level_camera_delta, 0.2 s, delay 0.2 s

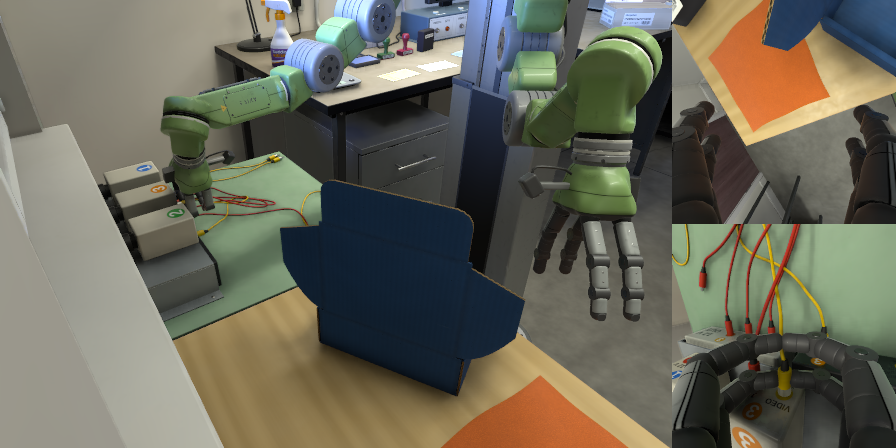R -322 534 892, -21 90 37, 50 43 -76, 0, tips 19 -7 131, 18 5 132, -18 11 129, -18 -11 129. L 293 398 453, -5 94 -34, -3 34 94, 126, tips 18 74 147, 18 -74 147, -18 -74 147, -18 74 147. Base. Camera 619, -1 55 83, 100 2 0

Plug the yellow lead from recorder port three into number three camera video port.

R496497497500500500500t500520483i500470472m500473481r500527479 L498501499500500500500 B500500501
